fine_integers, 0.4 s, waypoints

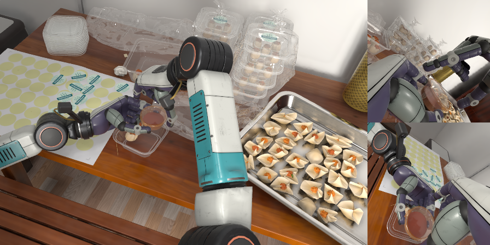R 571 -193 174, 1 1 -100, 35 94 1, 55, tips 15 -3 122, 16 99 120, 7 36 86, -9 32 79, -18 32 70. L 572 -187 139, 0 -100 0, -100 0 0, 23, tips 13 -17 122, 15 -77 123, 7 -34 81, -9 -30 73, -18 -31 65. Camera 85 -396 733, 64 17 -75, 33 -94 7
57103,-19335,17443,5586,30877,191,5530,1536,-275,12220,1551,9889,11996,663,3622,8625,-897,3153,7854,-1806,3197,7027,57210,-18665,13924,12085,-12062,12120,2314,1329,-1744,12235,1547,-7680,12333,667,-3437,8115,-890,-3010,7327,-1800,-3088,6533

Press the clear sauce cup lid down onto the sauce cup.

56978,-19348,16121,5585,30869,387,4453,1524,451,12191,1555,9125,12246,661,3554,8589,-839,3148,7754,-1806,3237,7103,57228,-18674,13935,12136,-12121,12098,778,1400,-2204,12188,1603,-7142,12310,665,-3446,8136,-820,-2998,7198,-1700,-3188,6733
